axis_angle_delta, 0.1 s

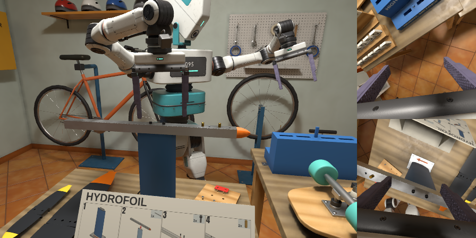R 541 -312 435, -5 5 -100, -37 -93 -3, 117. L 458 392 480, 34 8 -94, -80 -50 -33, 128. Base. Camera 1102 -547 588, -86 44 -27, 46 89 1

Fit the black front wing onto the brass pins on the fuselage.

right position: -2.2 -5.1 -2.5; rotation: 0.09 0.44 -0.89 4.5; gripper: 12.8
left position: 0.0 0.0 0.0; rotation: 0.89 -0.23 0.39 0.1
base: 0.0 0.0 0.0
